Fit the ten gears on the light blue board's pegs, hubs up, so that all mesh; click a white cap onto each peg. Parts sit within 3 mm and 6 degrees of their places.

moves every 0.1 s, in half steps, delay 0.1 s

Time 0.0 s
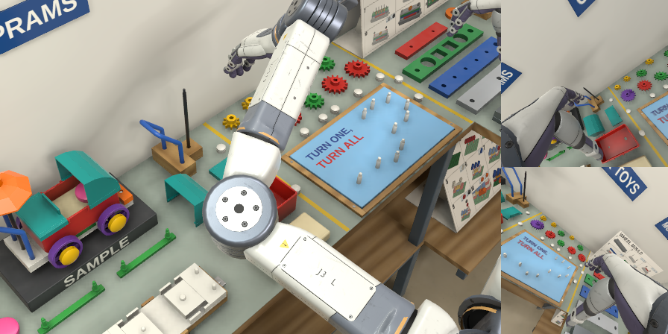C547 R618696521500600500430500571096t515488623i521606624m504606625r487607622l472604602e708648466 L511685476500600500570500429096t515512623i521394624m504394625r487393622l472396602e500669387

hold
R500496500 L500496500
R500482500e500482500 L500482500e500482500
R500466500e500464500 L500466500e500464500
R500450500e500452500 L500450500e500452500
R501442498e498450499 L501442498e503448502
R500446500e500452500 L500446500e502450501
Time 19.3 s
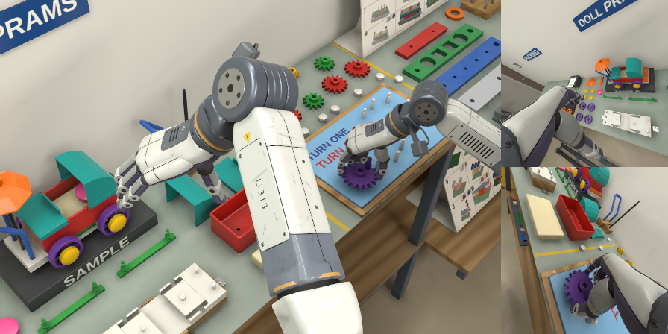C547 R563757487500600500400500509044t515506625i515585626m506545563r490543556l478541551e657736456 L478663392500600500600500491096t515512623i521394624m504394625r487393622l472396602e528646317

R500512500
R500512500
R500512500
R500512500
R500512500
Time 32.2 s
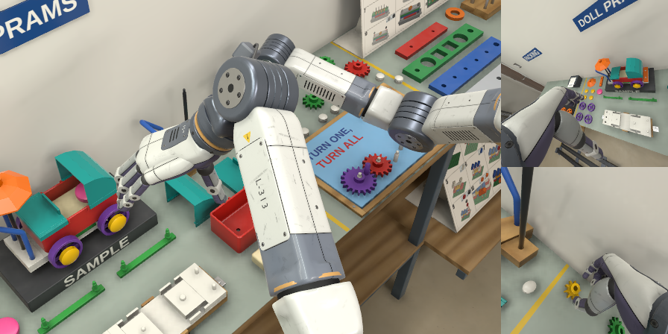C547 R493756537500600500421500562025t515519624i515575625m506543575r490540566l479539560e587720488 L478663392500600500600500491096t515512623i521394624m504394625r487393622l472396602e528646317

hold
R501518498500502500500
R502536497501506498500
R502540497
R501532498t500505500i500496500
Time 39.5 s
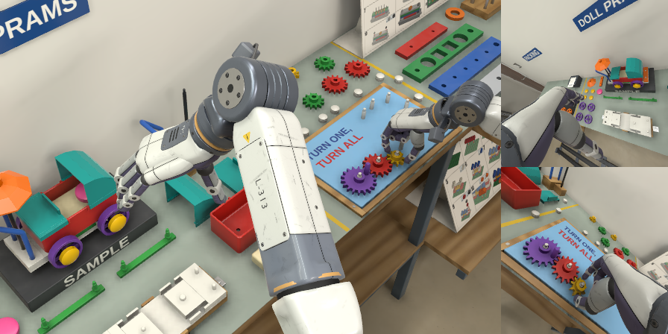C547 R587758505495600498421497561022t515521624i515572625m506545563r490543556l478542551e680722451 L478663392500600500600500491096t515512623i521394624m504394625r487393622l472396602e528646317

R463446534500496500500t500492500i500508500m500498507r500497505l501498506
R437462557500494500500m500500506r500499506l500499504
R420478572501492498500m500501505r500500504l500500503
R415488575501492498500m500501503r500501503l500500502
R415494575501494498500m500500502r500500502
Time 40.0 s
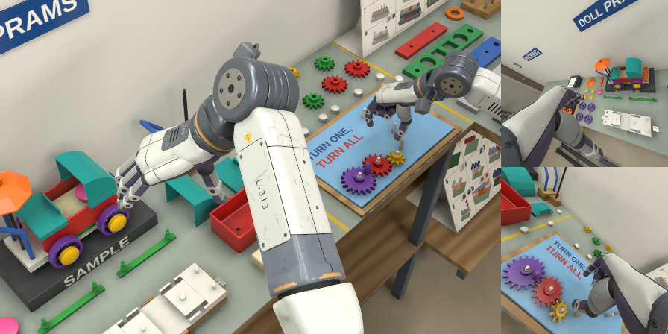C547 R576748515495600498418497557033t515513625i515580625m506543572r490540563l478540557e671722470 L478663392500600500600500491096t515512623i521394624m504394625r487393622l472396602e528646317

R415496575501494498500r500500502l501500501
R415498575501494498500l501500501
R415500575501494498500r500500501
R415500575501494498500
R413500574501492498500l500499501
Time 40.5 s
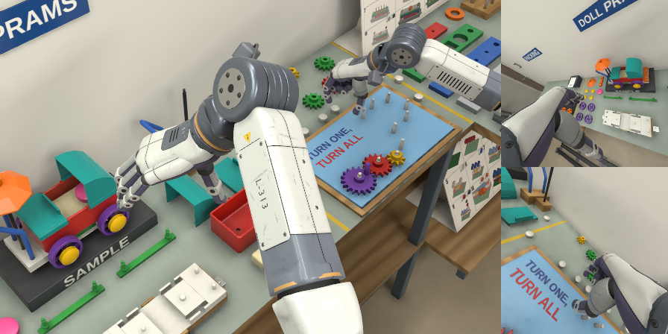C547 R555747533497600498415498552034t515513624i515580625m506543574r490541566l479540559e651719491 L478663392500600500600500491096t515512623i521394624m504394625r487393622l472396602e528646317

R414500572503492500500
R414502572502492501500
R416506574502494501500
R419514573501494498500
R431528560501494498500
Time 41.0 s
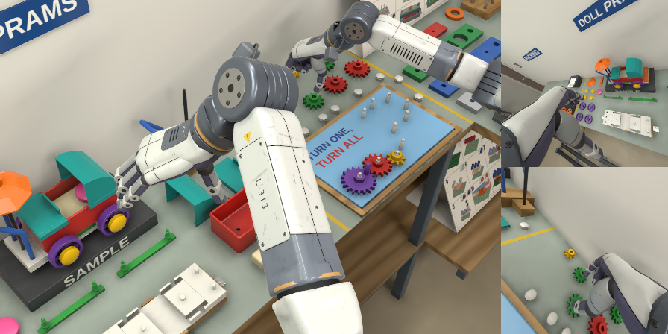C547 R534747552498600498412499547034t515513624i515580625m506543574r490541566l479539560e628711505 L478663392500600500600500491096t515512623i521394624m504394625r487393622l472396602e528646317

R447540544503494500500
R467544522502494501500
R485536506502494501500
R496524499
R500514497
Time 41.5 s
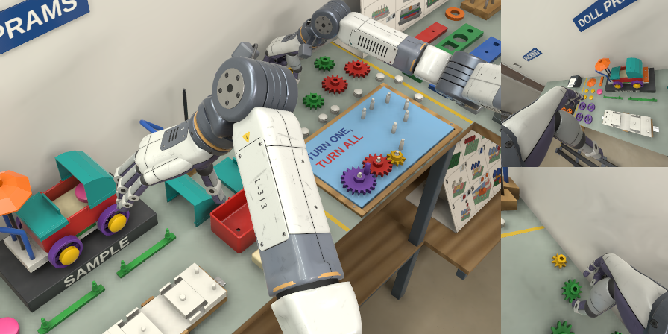C547 R522755562499600499409500542034t515513624i515580625m506543574r490541566l479539560e612708506 L478663392500600500600500491096t515512623i521394624m504394625r487393622l472396602e528646317

hold
hold
hold
R501518498501502498500
R501536498501504498500
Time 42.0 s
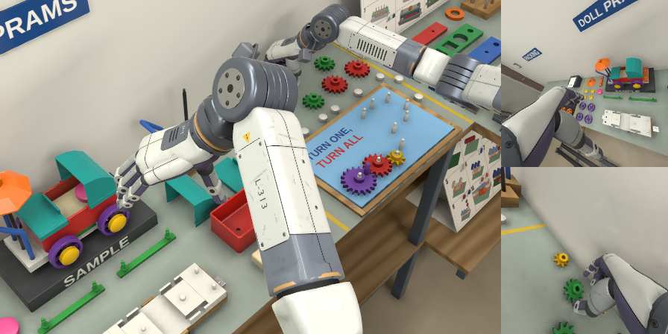C547 R522757562499600500409499542034t515513624i515580625m506543574r490541566l479539560e612709506 L478663392500600500600500491096t515512623i521394624m504394625r487393622l472396602e528646317

R500542497
R500532500t501505500i500495500
R500520500
R500512500t500505500i500495500
Rt500504500i500495500
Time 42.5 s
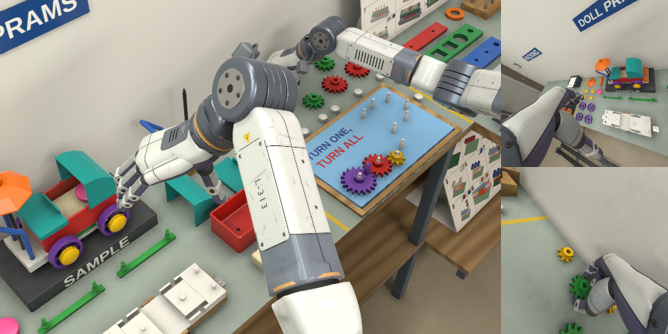C547 R523764562500600500410500544029t515516625i515577625m506543574r490541566l479539560e611711504 L478663392500600500600500491096t515512623i521394624m504394625r487393622l472396602e528646317

Rt500501500i500499500
Rt501506499i501495499m500500499r500500499l500500499
R500504500t501510499i501491499m500500497r500500497l501500497
R501494498t501513498i501490498
R501482498t501513498i501490499m500500497r500500497l501501497
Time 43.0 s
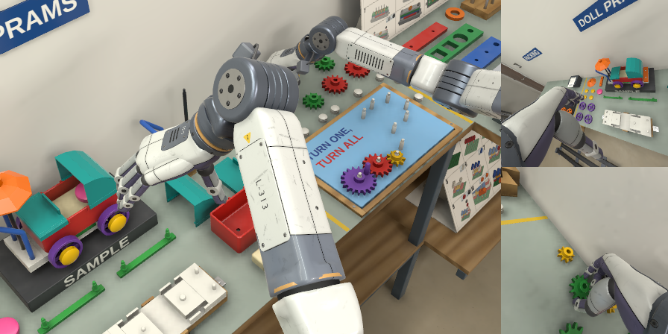C547 R523764561500600500410500544026t515517624i515573625m506543572r490541564l479539558e610711504 L478663392500600500600500491096t515512623i521394624m504394625r487393622l472396602e528646317

R507460495t501512498i501489498m500500497r500500497l501501497
R518446487500502500500m500500497
R541440471m500500497r500500497l500500498
R561446459500502500500
R577460449498502499500m500500497r500501497l500500498
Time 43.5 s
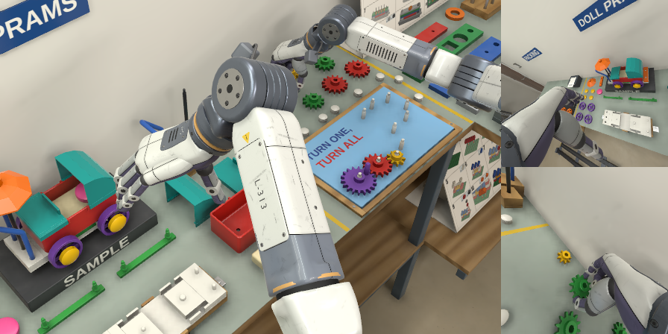C547 R528754557500600500410500544025t515519624i515574625m506543568r490540560l479540554e618709506 L478663392500600500600500491096t515512623i521394624m504394625r487393622l472396602e528646317

R582474445498502499500
R586486441498502499500m500500497l500501498
R584494439m500501498r499501498
R587498439498504499500
R586500441
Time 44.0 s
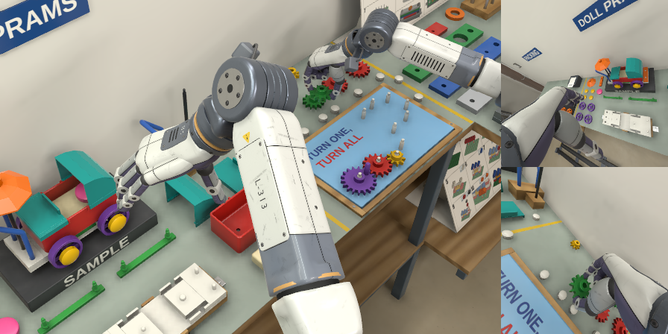C547 R548748543500600500411500546025t515519624i515574625m506544564r490542557l479541551e642712501 L478663392500600500600500491096t515512623i521394624m504394625r487393622l472396602e528646317

R589502440m500501499r500501499l500501500
R589502440500502500500
R586502441
R584502439498502499500
R586502441498502499500
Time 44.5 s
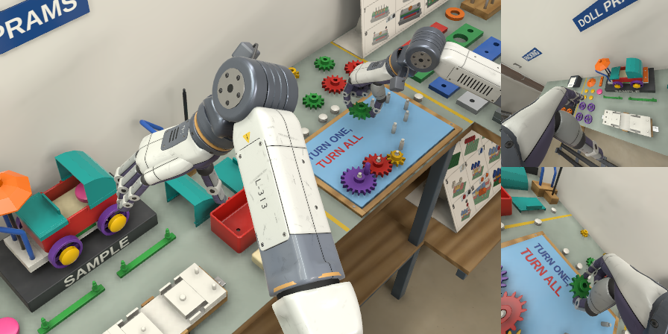C547 R569748529500600501412499548026t515519624i515574625m506545563r490543556l478542551e663717486 L478663392500600500600500491096t515512623i521394624m504394625r487393622l472396602e528646317

R585502442498504499500
R578504444
R566508453
R546512468500502500500
R524516483
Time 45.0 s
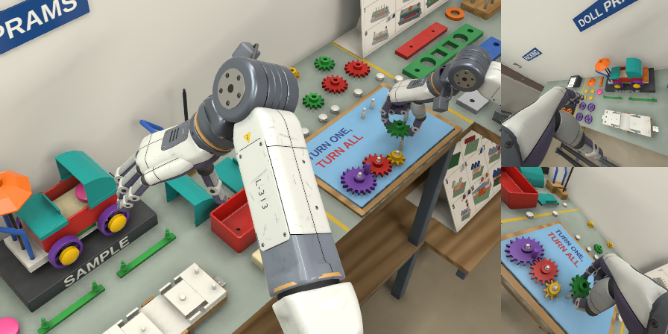C547 R588749515500600500413500550026t515519624i515574625m506545563r490543556l478542551e679716467 L478663392500600500600500491096t515512623i521394624m504394625r487393622l472396602e528646317

R509514495
R501510498
R500506500
hold
hold
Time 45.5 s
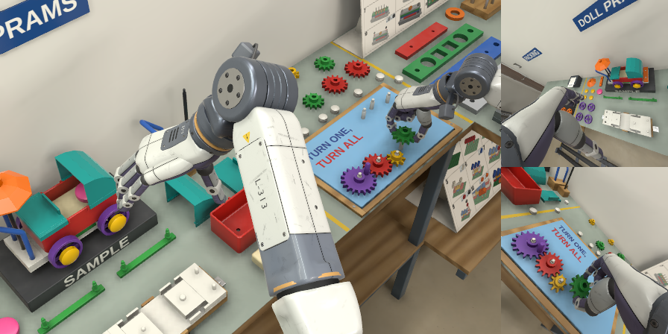C547 R590752514500600500414500550026t515519624i515574625m506545563r490543556l478542551e682716462 L478663392500600500600500491096t515512623i521394624m504394625r487393622l472396602e528646317

hold
R499500502
R497504500
R497506500
R497510500
R500510500
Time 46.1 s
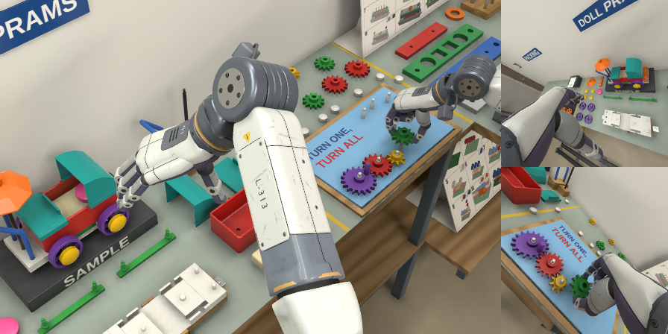C547 R590753514500600500414500550026t515519624i515574625m506545563r490543556l478542551e682716462 L478663392500600500600500491096t515512623i521394624m504394625r487393622l472396602e528646317

R500512500
R500512500
R500512500
R500512500
R500512500
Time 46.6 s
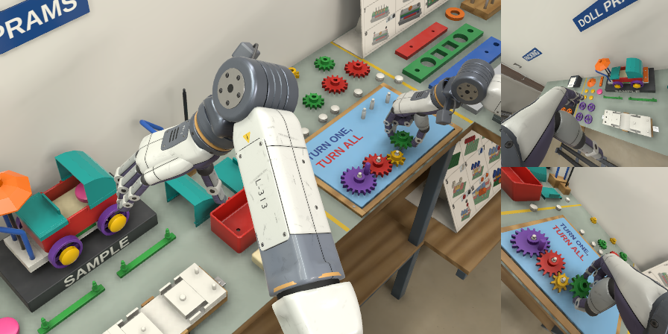C547 R590756514500600500414500551026t515519624i515573625m506545563r490543556l478542551e681717461 L478663392500600500600500491096t515512623i521394624m504394625r487393622l472396602e528646317

R500514500
R500514500
R500512500
R498512499
R498512499
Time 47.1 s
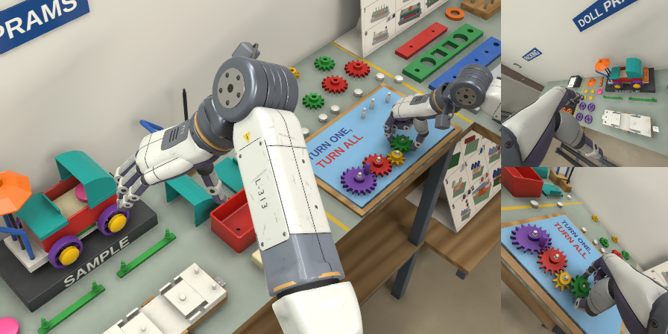C547 R590759514500600500414500550026t515518624i515573625m506545563r490543556l478542551e681717460 L478663392500600500600500491096t515512623i521394624m504394625r487393622l472396602e528646317

R499512502
R499512502
hold
hold
R500500500
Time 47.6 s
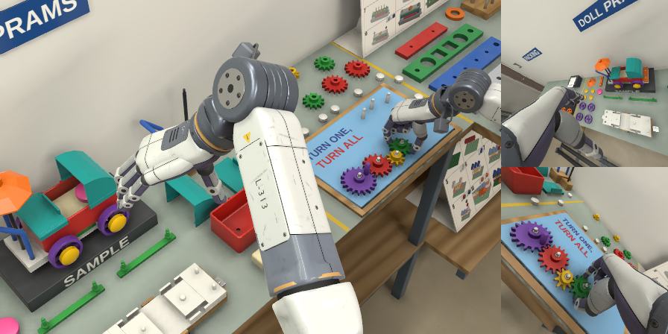C547 R590761514500600500414500551026t515518624i515573625m506545563r490543556l478542551e681718459 L478663392500600500600500491096t515512623i521394624m504394625r487393622l472396602e528646317

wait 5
Rt500508499i501493499
R500498500t500502500i500498500
Rt500498500i500502500
R500496500t500496500i500503500
R500488500i500503500
R499474502i500502500
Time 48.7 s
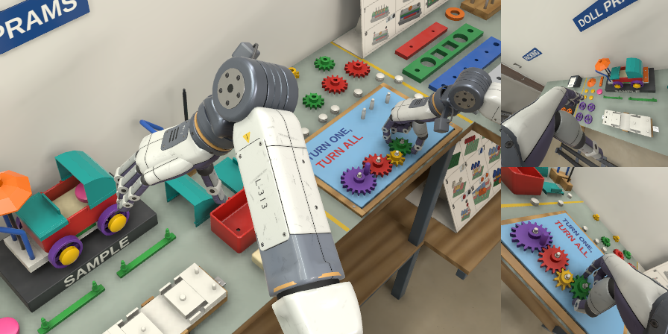C547 R590760514500600500414500551031t515515624i515576625m506545563r490543556l478542551e681718459 L478663392500600500600500491096t515512623i521394624m504394625r487393622l472396602e528646317

R498454506500502500500i500502500m500499503r500499502l500499501
R493442515500504500500t500496500i500506500m500499506r500497503l501497503
R476454543500506500500t500493500i500509500r500498506l501498505
R459474574498506499500m500500506r500499504l500499503
R447490598498508499500m500500505l500500502
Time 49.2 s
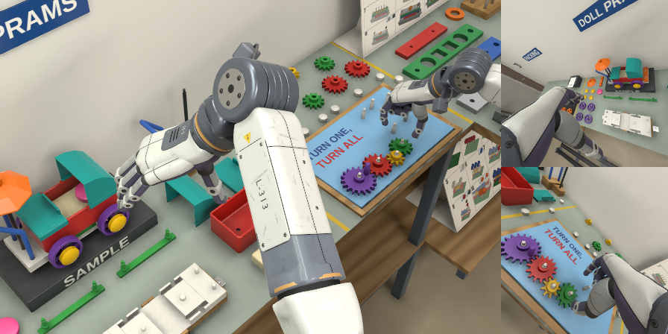C547 R587750519500600500415500553040t515509624i515584625m506544568r490540561l479539555e679716465 L478663392500600500600500491096t515512623i521394624m504394625r487393622l472396602e528646317

R444496606500508500500m500499505r500500502l500500502
R444500606502508501500
R444500606502508501500r500500502l501500502
R444500606500510500500r500500502l501500502
R444500606500510500500r500500502
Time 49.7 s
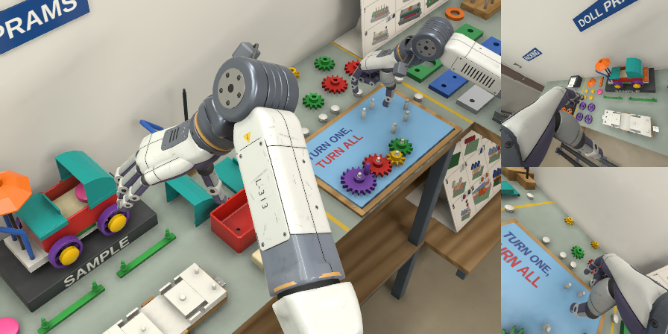C547 R573749545500600499419500559043t515507624i515586625m506543574r490540564l479539558e663716486 L478663392500600500600500491096t515512623i521394624m504394625r487393622l472396602e528646317

R442500605502508501500r500500502l500500502
R443504603502508501500l500500501
R454516586503508500500
R466530565503508500500
R481536536503506500500
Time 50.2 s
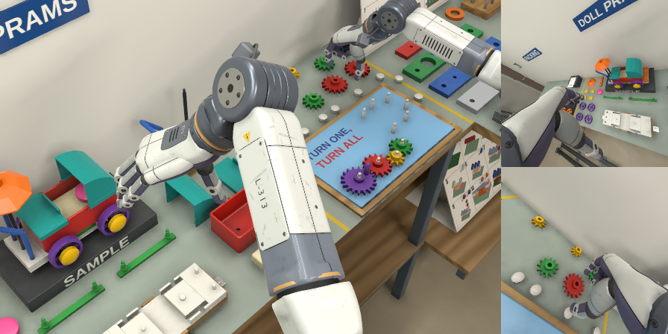C547 R560751569500600499423501564043t515507624i515586625m506543574r490540566l479539560e644710502 L478663392500600500600500491096t515512623i521394624m504394625r487393622l472396602e528646317

R490532515502504501500
R499522502
R501514498500502500500
hold
hold
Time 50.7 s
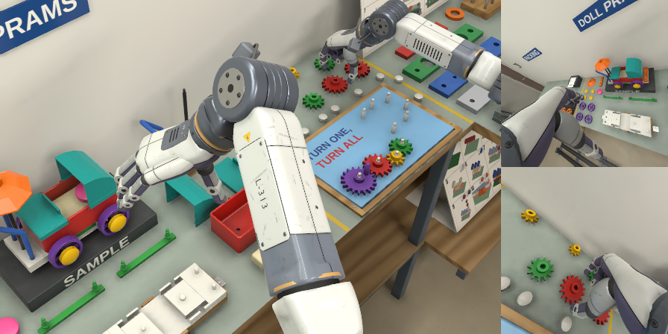C547 R559757573500600500425500567043t515507624i515586625m506543574r490540566l479539560e639710503 L478663392500600500600500491096t515512623i521394624m504394625r487393622l472396602e528646317

hold
hold
R500518500
R500536500
R501540498
R500530500502500501500t500505500i500494500
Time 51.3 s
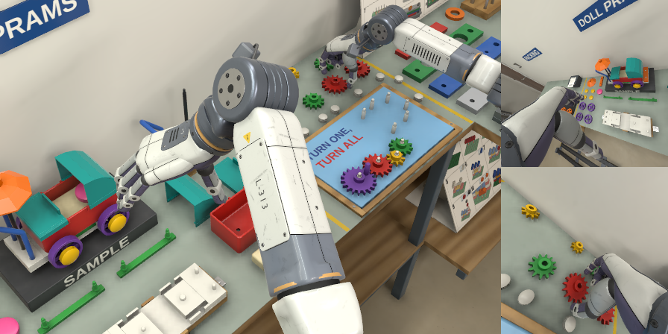C547 R559761572500600499426500567043t515507624i515586625m506543574r490540566l479539560e638712503 L478663392500600500600500491096t515512623i521394624m504394625r487393622l472396602e528646317

R500518500
R500512500i500494500
Rt500499500i500495500
Rt500502500i500497500
Rt500507500i500494500m500500498r500500498l500500498
R500504500t501512499i501490499m500500497r500500497l501500497
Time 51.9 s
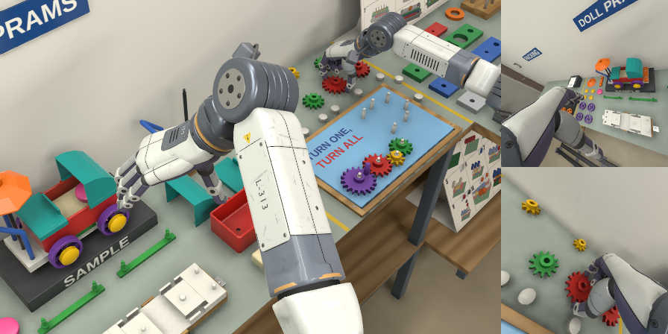C547 R558764573499600500425499567037t515509624i515580625m506543574r490540566l479539560e638713502 L478663392500600500600500491096t515512623i521394624m504394625r487393622l472396602e528646317

R501494498t501513499m500500497r500500497
R502480497t501513499i501488499m500500497r500500497l501501497
R506460492500496500500i501488499m500500497r500500497
R512446482500490500500t500512499m500500497r500500497l500500498
R527442460500486500500t500513499i501488499m500500497r500500497l500500498
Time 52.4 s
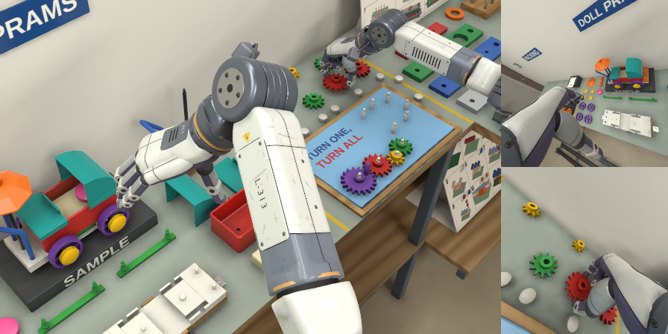C547 R559761572500600500425500566034t515512624i515579625m506543569r490540561l479540555e639712502 L478663392500600500600500491096t515512623i521394624m504394625r487393622l472396602e528646317

R541444438500482500500
R552460422500482500500t501513499m500500497r500501498l500501498
R559472414500480500500
R562486409498480499500
R562494406498480499500i501487498m500501498r499501498l500501499
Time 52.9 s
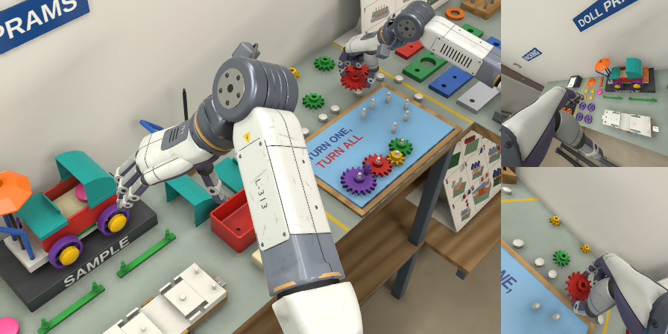C547 R569749557500600501416499555034t515512624i515579626m506543565r490541558l479540552e655713495 L478663392500600500600500491096t515512623i521394624m504394625r487393622l472396602e528646317

R562500406498482499500e575504437
R560502409497482500500
R555506418497480500500m500501499r500502499l500501499
R546508429497480500500
R530512452500484500500
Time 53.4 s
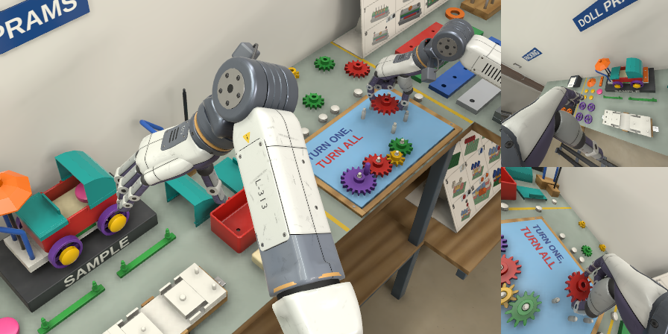C547 R584749535500600500409500541034t515512624i515578625m506544563r490542556l478542551e672714480 L478663392500600500600500491096t515512623i521394624m504394625r487393622l472396602e528646317

R516516474500488500500
R506516489
R501512498
hold
hold
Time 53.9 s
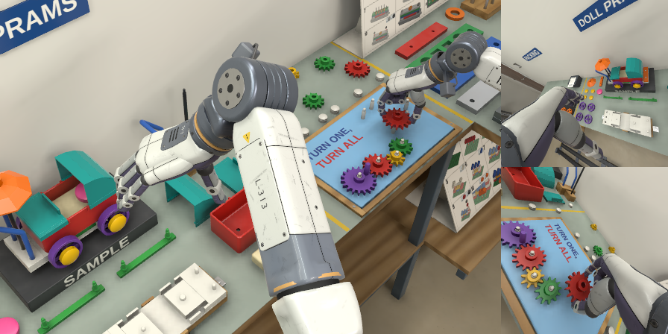C547 R588752528500600500405500532035t515512624i515578625m506545563r490543556l478542551e677713474 L478663392500600500600500491096t515512623i521394624m504394625r487393622l472396602e528646317

hold
hold
R499504502
R497506500500498500500
R497510500
R498510499
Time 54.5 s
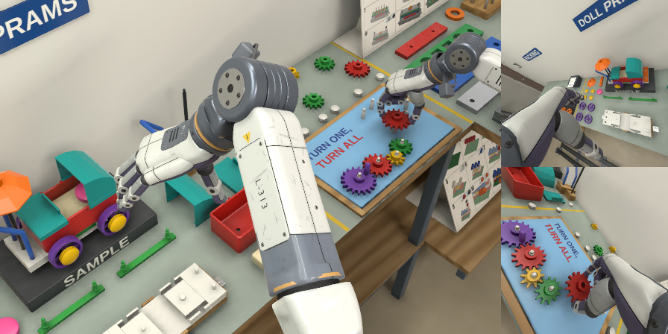C547 R588753528500600500405500532035t515512624i515578625m506545563r490543556l478542551e677714474 L478663392500600500600500491096t515512623i521394624m504394625r487393622l472396602e528646317

R500512500
R500512500
R500512500
R500512500
R501512498
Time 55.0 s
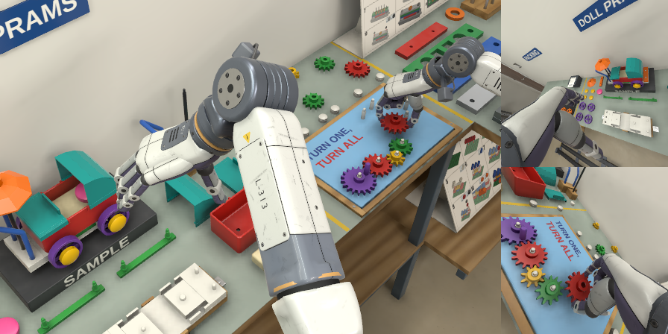C547 R588755528500600500405500532035t515512624i515578625m506545563r490543556l478542551e676715474 L478663392500600500600500491096t515512623i521394624m504394625r487393622l472396602e528646317

R500514500
R500514500
R500512500
R500512500
R500512500
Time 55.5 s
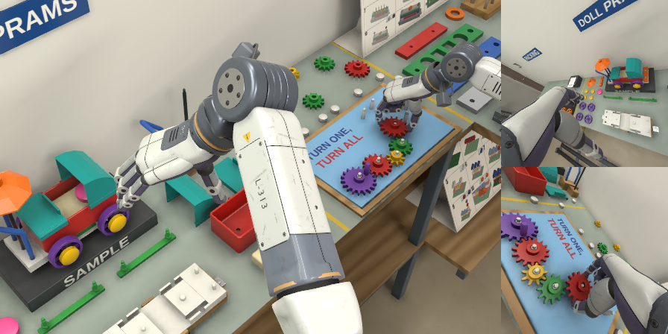C547 R588759528500600500405500532035t515512624i515578625m506545563r490543556l478542551e676715473 L478663392500600500600500491096t515512623i521394624m504394625r487393622l472396602e528646317

R500512500
R500510500
R500508500
hold
hold
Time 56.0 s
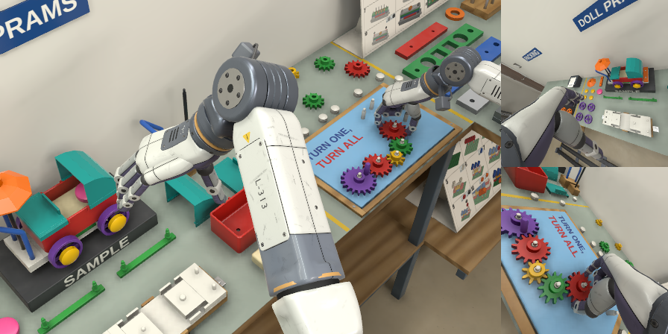C547 R588761528500600500405500532035t515512624i515578625m506545563r490543556l478542551e676716472 L478663392500600500600500491096t515512623i521394624m504394625r487393622l472396602e528646317

hold
R500500500t500507500i501494500
Rt500501500i500500501
Rt500498500i500502500
R500498500t500496500i500504500
R499488502t500495500i500506499m500499503r500499502l500499501
R496474505m500499506r500496504l501497503
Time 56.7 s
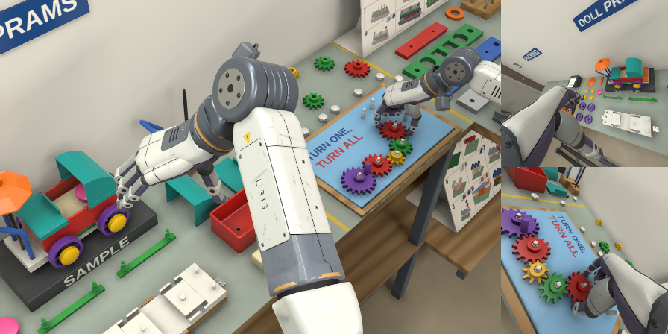C547 R588761528500600500405500532040t515508625i515582626m506545563r490543556l478542551e676716472 L478663392500600500600500491096t515512623i521394624m504394625r487393622l472396602e528646317

R492458517500508500500t500499500r500499505l501498506
R483448530500518500500t500505500i500496500m500500509r500499509l501498508
R471454556500530500500t500505500r500500507
R459468577500536500500t500504500i500496500
R452484589500540500500t500499500m500500501r500500501
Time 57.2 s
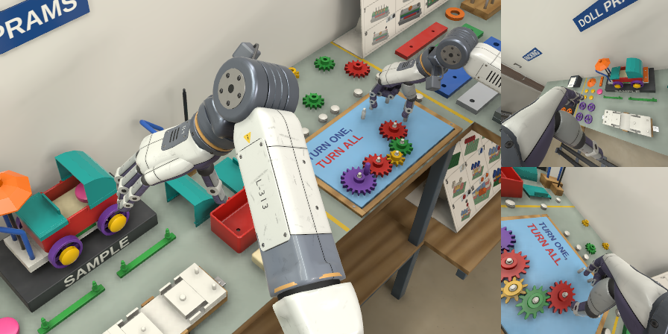C547 R584751536500600500411500545038t515510625i515582625m506544574r490540566l479539560e673715478 L478663392500600500600500491096t515512623i521394624m504394625r487393622l472396602e528646317

R450494591500540500500t500504500i500494500m500500499r500500499l500500499
R450498591500540500500t500502500i500499500m500499500r500499500l500501500
R453500591500540500500t500503500i500497500r500500499
R450500591500540500500t500501500i500503500m500500501r500500501
R449500593501540498500
